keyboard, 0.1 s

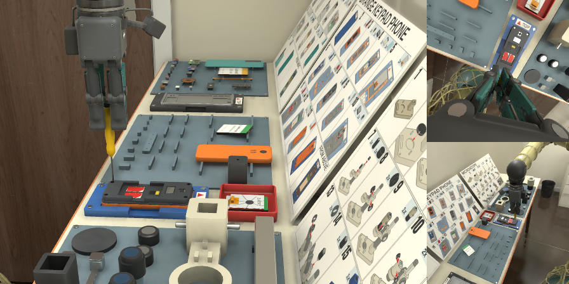R -152 277 748, -1 100 0, 4 0 -100, 6. Base. Camera 404, 0 39 92, 100 0 0

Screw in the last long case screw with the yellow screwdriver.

> q11 x6
